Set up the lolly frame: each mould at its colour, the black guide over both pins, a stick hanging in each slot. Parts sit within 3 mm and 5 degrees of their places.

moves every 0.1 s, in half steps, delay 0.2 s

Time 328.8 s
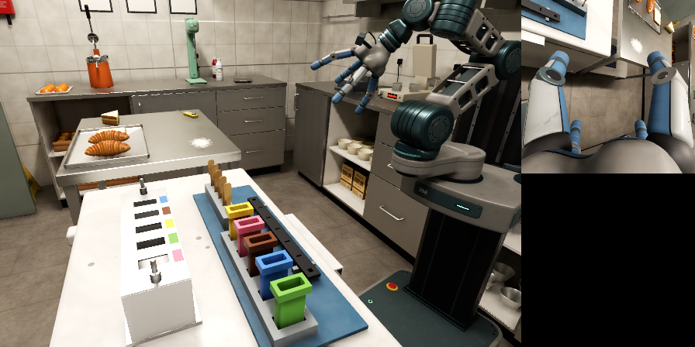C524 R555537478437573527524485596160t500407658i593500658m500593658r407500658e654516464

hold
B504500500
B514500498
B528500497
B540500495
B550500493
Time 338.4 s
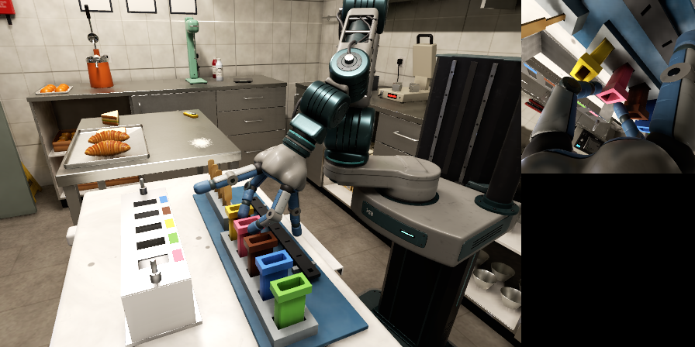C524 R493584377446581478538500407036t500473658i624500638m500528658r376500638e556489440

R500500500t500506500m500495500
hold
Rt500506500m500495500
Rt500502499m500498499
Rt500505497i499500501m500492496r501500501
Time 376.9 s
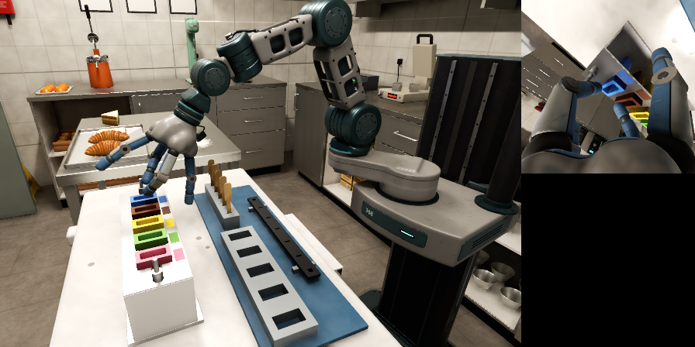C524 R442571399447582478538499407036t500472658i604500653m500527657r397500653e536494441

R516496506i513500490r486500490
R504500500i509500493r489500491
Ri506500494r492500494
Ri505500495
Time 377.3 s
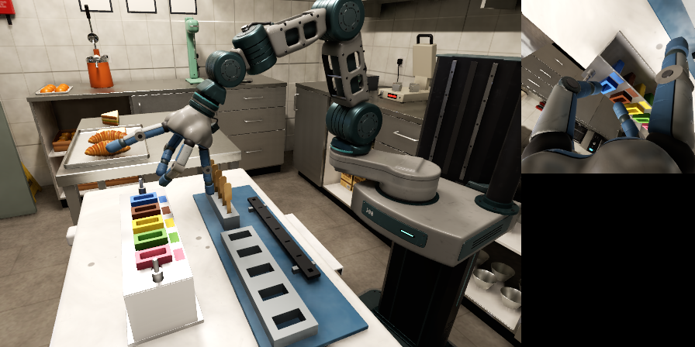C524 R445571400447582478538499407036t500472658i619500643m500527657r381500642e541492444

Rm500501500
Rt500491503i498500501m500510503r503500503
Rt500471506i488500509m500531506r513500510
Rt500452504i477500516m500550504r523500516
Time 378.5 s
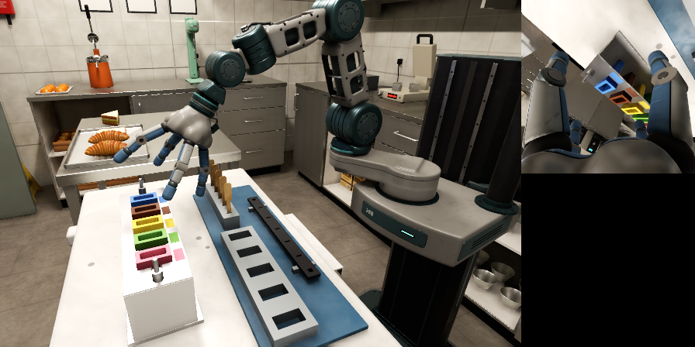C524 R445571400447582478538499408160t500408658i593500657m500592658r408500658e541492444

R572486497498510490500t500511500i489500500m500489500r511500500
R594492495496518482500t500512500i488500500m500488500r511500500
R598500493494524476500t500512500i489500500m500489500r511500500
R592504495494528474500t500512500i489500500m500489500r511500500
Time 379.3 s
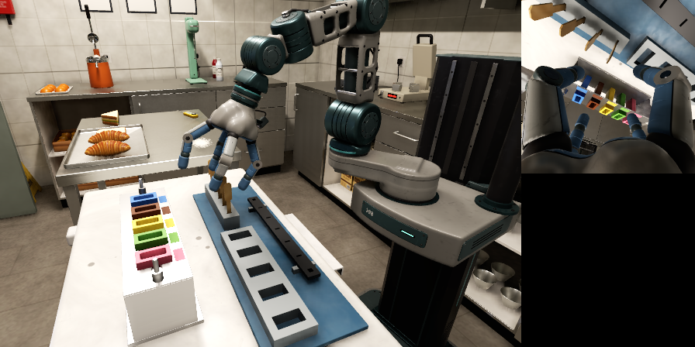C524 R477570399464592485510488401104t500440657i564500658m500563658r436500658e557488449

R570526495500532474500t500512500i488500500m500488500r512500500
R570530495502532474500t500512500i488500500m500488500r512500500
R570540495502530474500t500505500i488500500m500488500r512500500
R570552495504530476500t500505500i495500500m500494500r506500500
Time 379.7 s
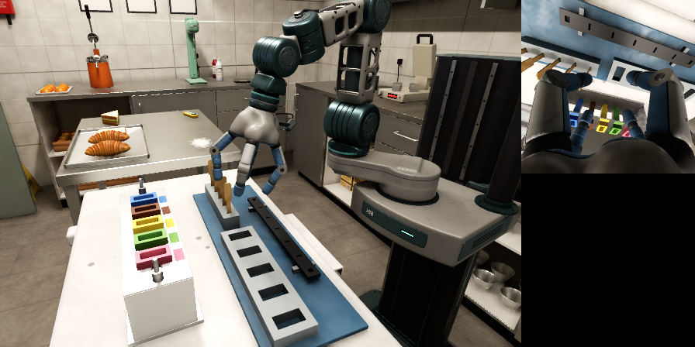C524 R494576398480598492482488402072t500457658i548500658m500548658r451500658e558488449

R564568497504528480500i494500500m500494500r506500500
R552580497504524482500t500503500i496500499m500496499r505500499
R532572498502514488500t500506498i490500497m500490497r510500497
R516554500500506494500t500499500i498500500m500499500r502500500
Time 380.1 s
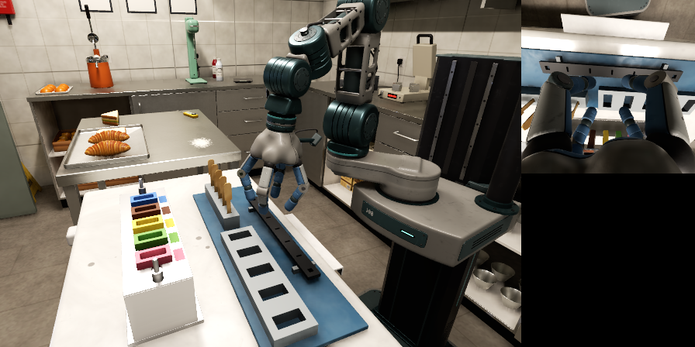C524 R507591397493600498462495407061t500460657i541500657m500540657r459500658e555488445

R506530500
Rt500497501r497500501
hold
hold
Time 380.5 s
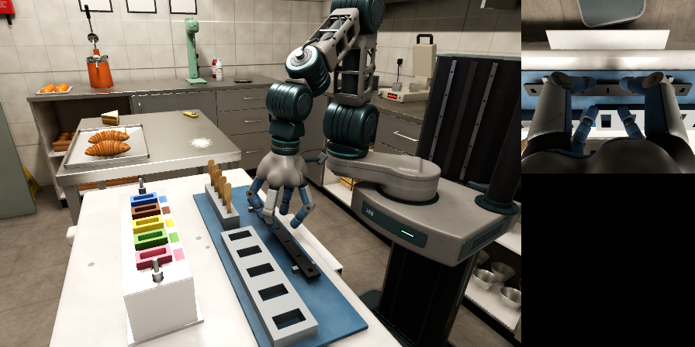C524 R508596397494600497461495408061t500459657i540500657m500539657r460500658e552489442

hold
R500514500e492506500
R500528502
R500532502
R498526500
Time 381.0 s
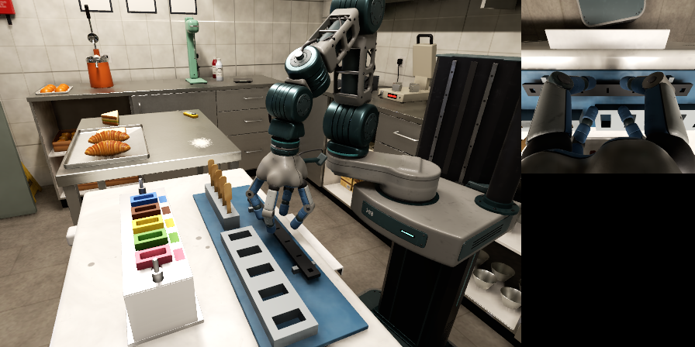C524 R508598397494600497461495408061t500459658i540500658m500540658r460500657e551490441

R500516500
hold
R500500500
hold
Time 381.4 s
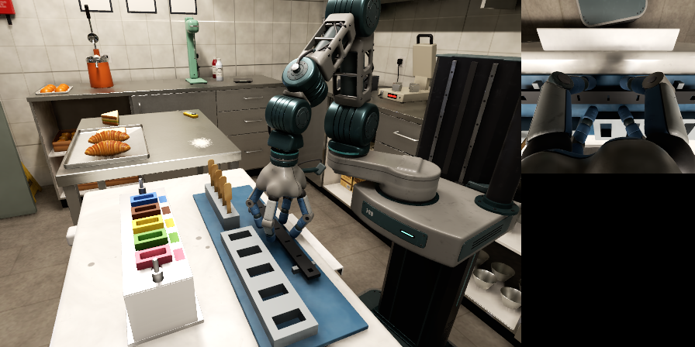C524 R508603398494600497461495408061t500459658i540500658m500540658r460500657e549490439

hold
Rt500512500i488500500m500488500r512500500
hold
Rt500513500i487500500m500487500r512500500
Rt500502499i497500499m500497499r503500499
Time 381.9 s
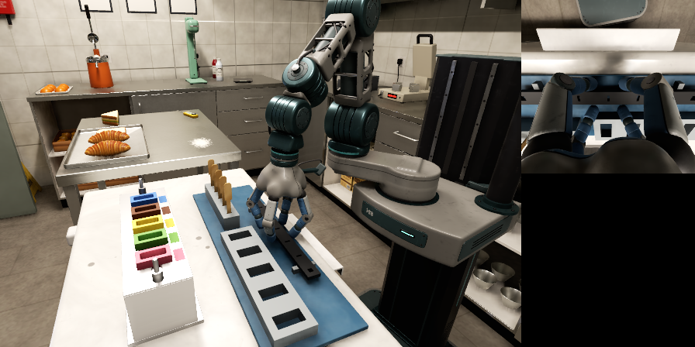C524 R508603398494600497461495408044t500469658i531500658m500532658r468500658e549490439

Rt500506497i489500495m500489495r510500495
Rt500511494i481500491m500480490r519500491
Rt500514493i478500489m500478489r522500490
Rt500513494i479500490m500479490r520500491
R500488500t500512495
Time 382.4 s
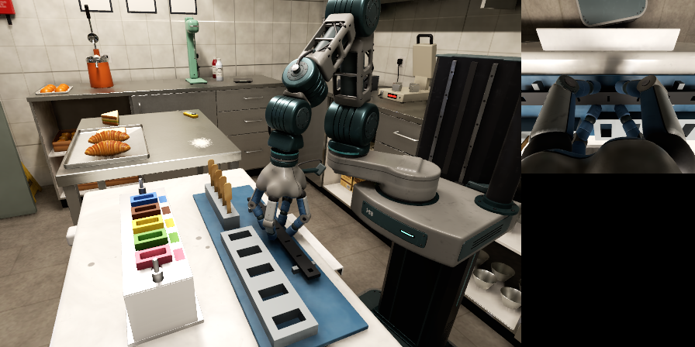C524 R508603398494600497461495408039t500471656i529500657m500529657r470500657e549490439

R498468500
R492442496
R484418494
R468406486
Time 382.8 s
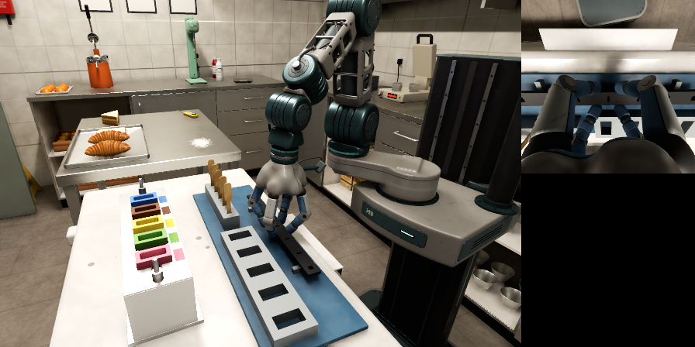C524 R508598398494600497461495408039t500471656i529500657m500529657r471500656e552489442

R452408479
R434420473
R420434467
R412448463
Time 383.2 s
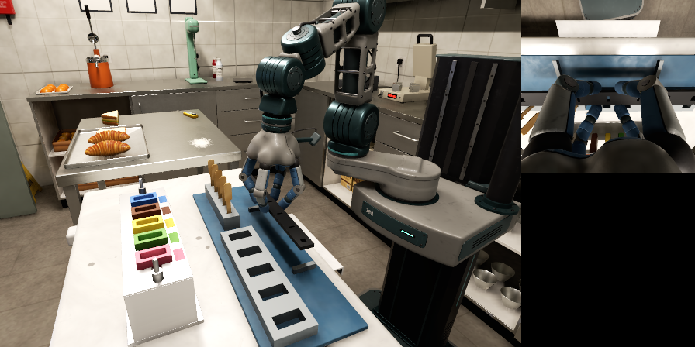C524 R500579394494600497461495408039t500471656i529500657m500529657r471500656e552489442

R406460461
R400470459
R398480459
R398488459
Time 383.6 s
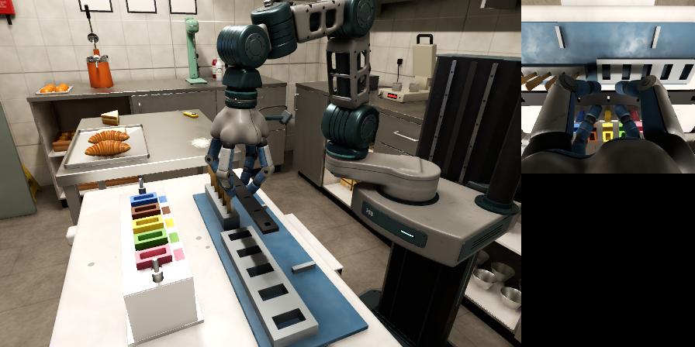C524 R481569387495600497461495408039t500471656i529500657m500529657r471500656e539492431

R398494459
R400502459
R402510459e419560441
R416516465500500502500
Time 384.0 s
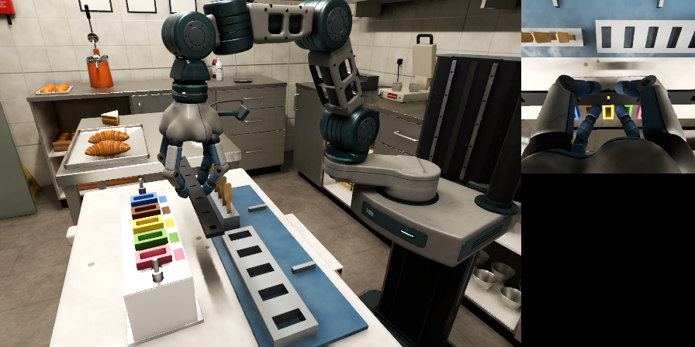C524 R460566378495600497461496408039t500471656i529500657m500529657r471500656e522500417

R440520475
R468518486
R488512494
R496506500
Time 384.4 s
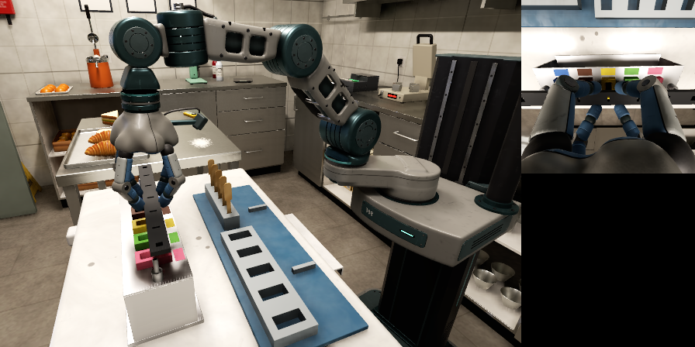C524 R445570372495600498461496408039t500471656i529500657m500529657r471500656e511510408

hold
hold
hold
hold
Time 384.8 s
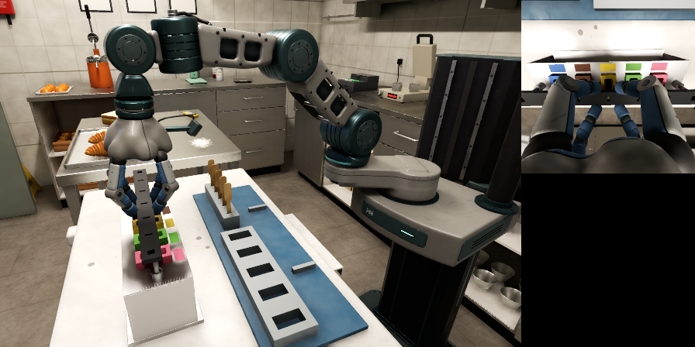C524 R444571372494600497461495408039t500471656i529500657m500529657r471500656e511510408

R500502500500498498500
R502506502498496498500
R502510502
R500508502
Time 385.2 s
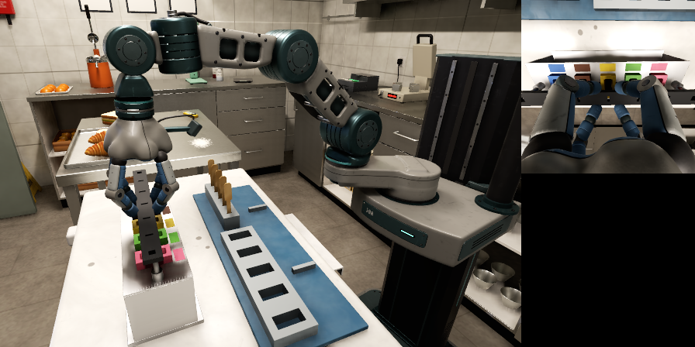C524 R444572372495600497463495407039t500471656i529500657m500529657r471500656e510511409

R500508500
R500508500
hold
hold
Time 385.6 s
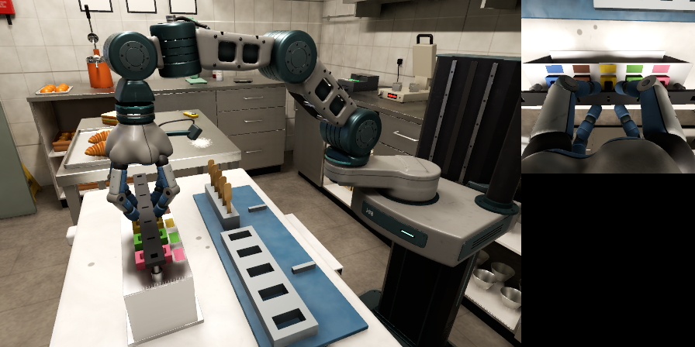C524 R444574372495600496463495407039t500471656i529500657m500529657r471500656e510511410

hold
R500508500
R500518500
R500522500
R500518500
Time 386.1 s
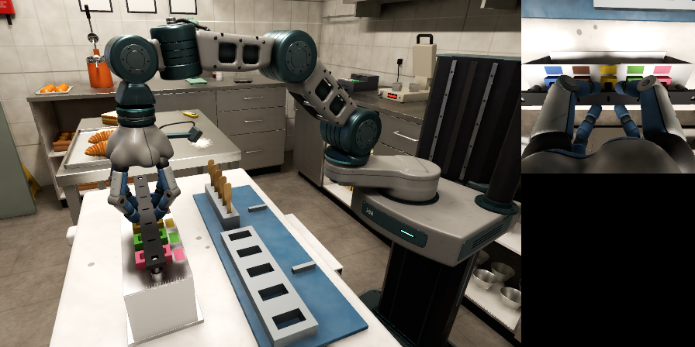C524 R444576372495600496463495407039t500471656i529500657m500529657r471500656e510511410

R500510500
R500504500
hold
hold
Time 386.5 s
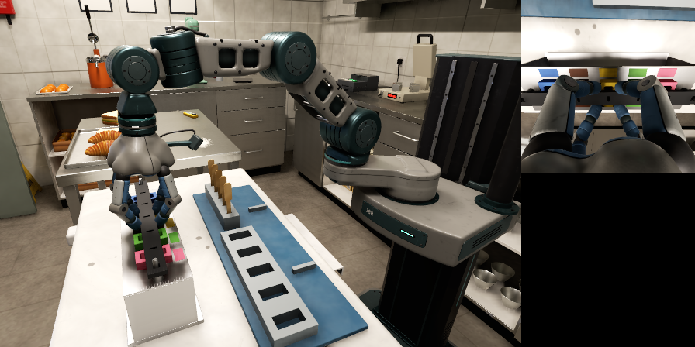C524 R444579372495600496463495407039t500471656i529500657m500529657r471500656e510511410

Rt500508497i485500493m500484493r515500494
Rt500503499i495500498m500494498r505500498
Rt500499500i501500500m500501500r499500500
Rt500497500i503500500m500503500r497500500
Rt500495500i504500500m500505500r495500500
hold
Rt500498500i503500500
Rt500499500i503500500m500502500
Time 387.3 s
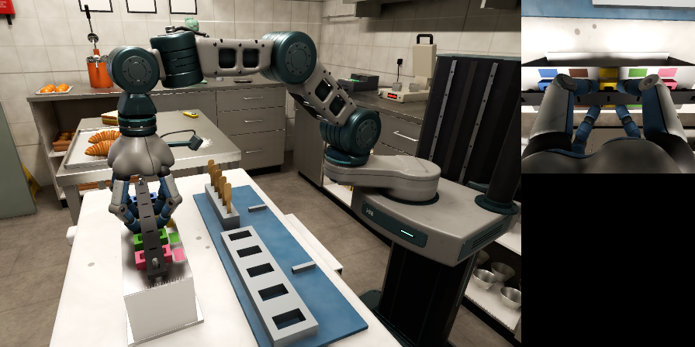C524 R444579372495600496463495407051t500465656i535500657m500535657r465500657e510511410

R500498500t500499500m500502500r499500500
R500484500t500498500i502500500r498500500
R504468502t500498501r498500501
R522456510m500501500
R544456516
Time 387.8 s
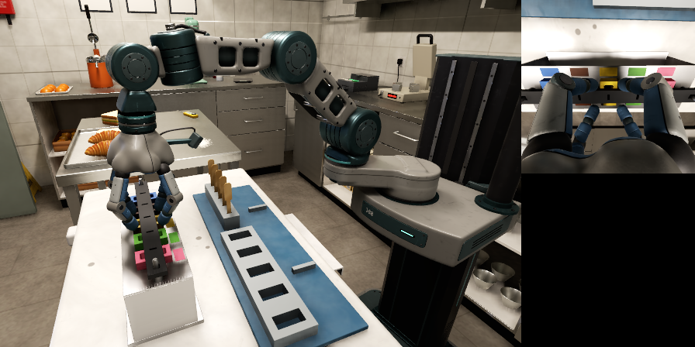C524 R444575372495600496463495407054t500463657i537500657m500537657r463500657e511511410

R552466521
R544480518
R526492510
R510498504
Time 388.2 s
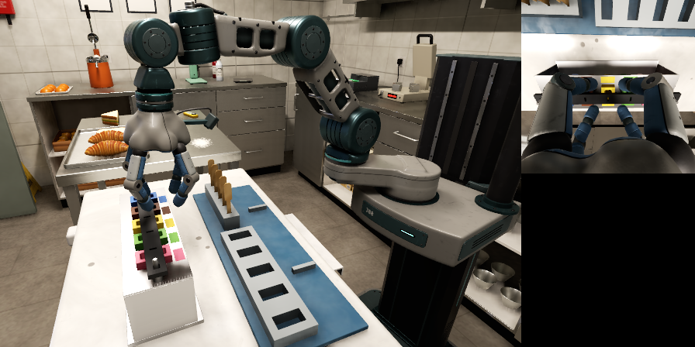C524 R453568376494600496463494407056t500463657i537500657m500537657r462500658e519503416

hold
hold
Rt500497501i505500502m500503501r496500501
Rt500484504i522500504m500516504r481500503
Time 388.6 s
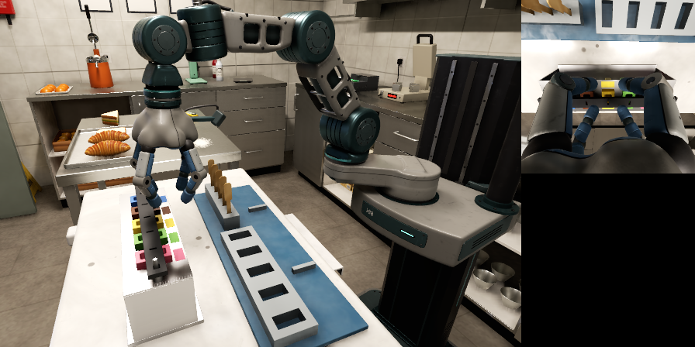C524 R455568376495600496463495407056t500463657i537500657m500537657r462500658e519502417

Rt500469504i555500500m500532504r451500501
Rt500458501i567500489m500546501r425500484
Rt500462496i558500482m500541496r442500484
Rt500475495i538500480m500527495r465500484
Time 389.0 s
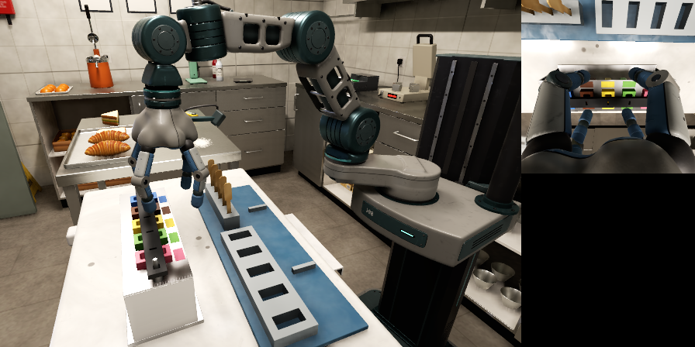C524 R455568376495600496463495407131t500424662i595500656m500575662r404500656e519502416

Ri519500488r486500490
Ri511500491r489500491
hold
R504500506t500512500m500488500
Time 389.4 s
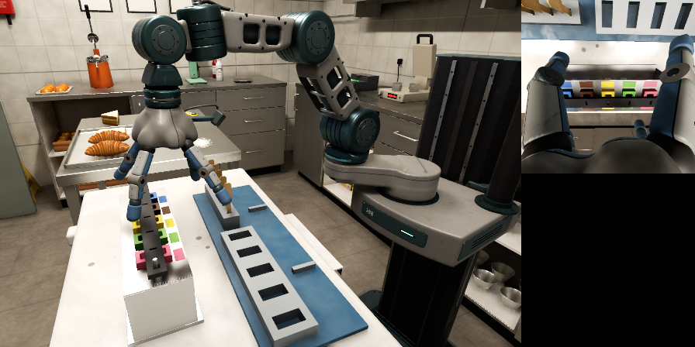C524 R455568376495600496463495407160t500407657i621500641m500593658r381500642e519502416

R512500514500498500500i501500499
R520498524498494504500t500511500m500489500
R526498534498490510500t500511500m500490500
R528498538498484512500t500512500m500489500
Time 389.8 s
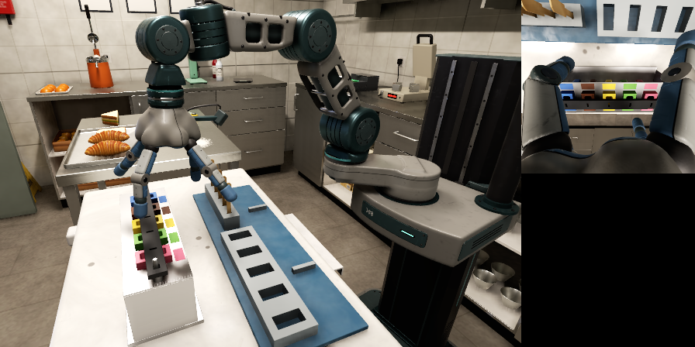C524 R457568379494600496465494407143t500419658i624500638m500581658r376500639e522500419

R528500536498480514500t500511500m500489500
R524502532498480516500t500511500m500490500
R524500528498480516500t500511500m500489500
R522500526498480516500t500511500m500489500
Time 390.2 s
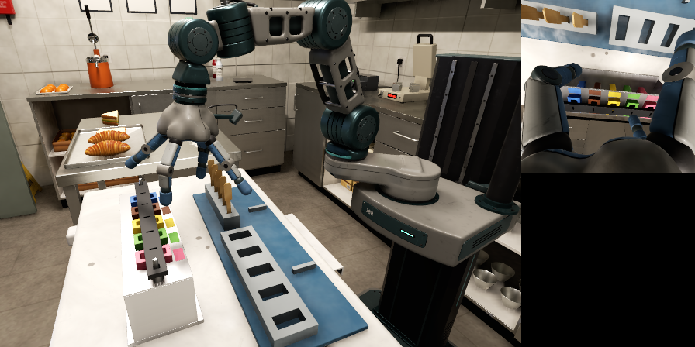C524 R462568386484598493478489403117t500433658i624500638m500569658r376500639e533495429

R520500524500480516500t500511500m500489500
R520502524500480516500t500512500m500489500
R520502522500480518500t500512500m500489500
R518502524502480518500t500512500m500488500
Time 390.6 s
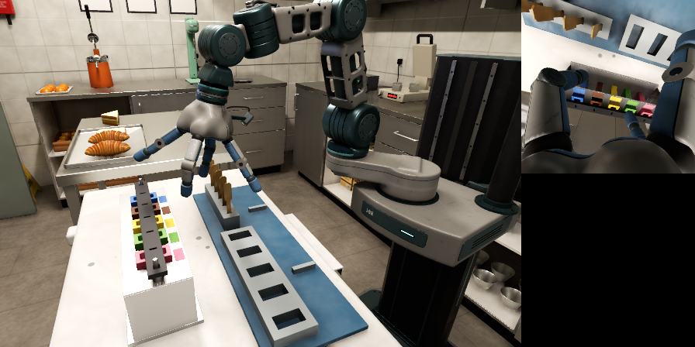C524 R466569392473595488496487401086t500450658i624500638m500555658r376500639e542491437

R518500524502480518500t500513500m500487500
R518502522502480516500t500513500m500487500
R520502522502482516500t500513499m500487499
R520502524504482518500t500513499m500486499
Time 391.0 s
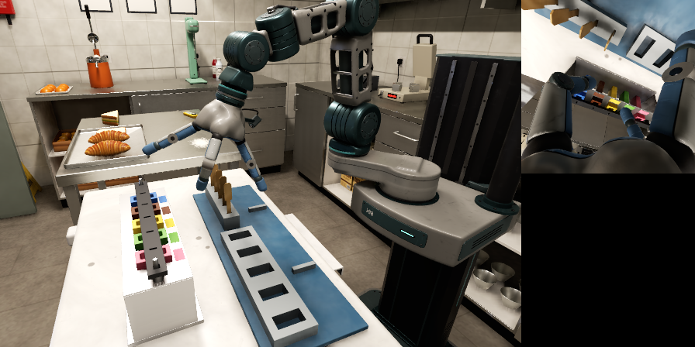C524 R469569396463592485511488401059t500464658i624500638m500542658r376500639e551489445

R522504524504482518500t500513500m500487500
R522504528504482518500t500511500m500488500
R524506530504482518500t500505500m500488500
R526508532504484518500m500494500
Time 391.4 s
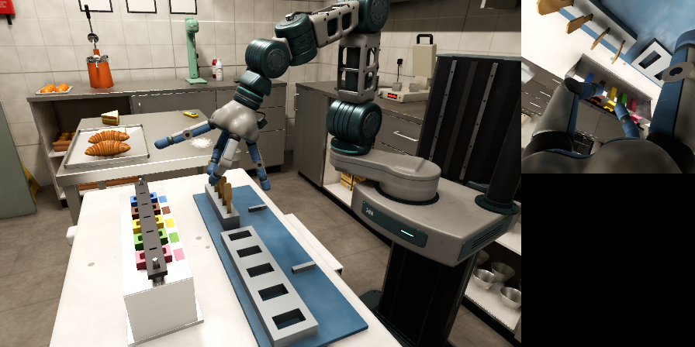C524 R473569401454587482525493403027t500480658i624500638m500526658r376500639e559488452

R528512534504486516500t500505498i498500502m500493497r501500500
R524516532504490510500t500503500i500500499m500495500r500500499
R516518522502494506500t500504498i499500501m500493497r501500501
R508514512t500507496i495500504m500486493r503500503
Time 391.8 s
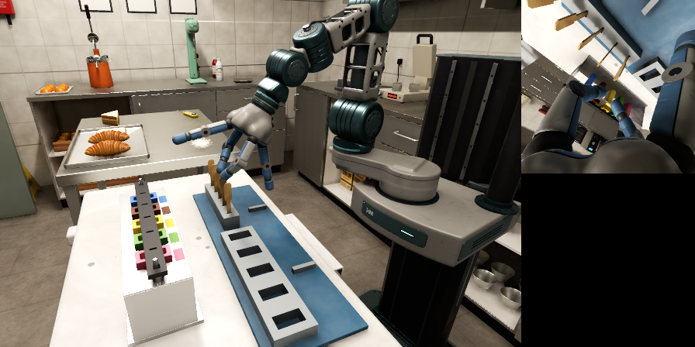C524 R479572408446582479535499406014t500485656i623500639m500518656r377500639e567488459

Rt500501500i501500500m500498499r499500500
R502502500t500504499i497500503m500494498r503500503
Rt500507497i493500505m500490495r506500505
Rt500498501i501500499m500503502r499500499
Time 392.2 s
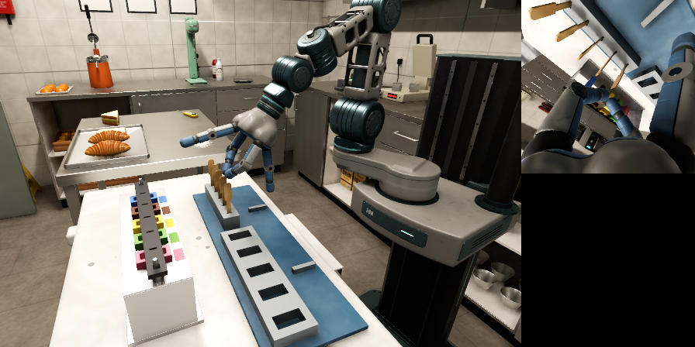C524 R480573410445581479536500407002t500488655i622500640m500510654r378500640e568488460

R500500500500498500500t500493504i504500496m500509505r496500496
R498502500500494500500i506500495
R496506500500490500500m500505503
R496514502t500499500
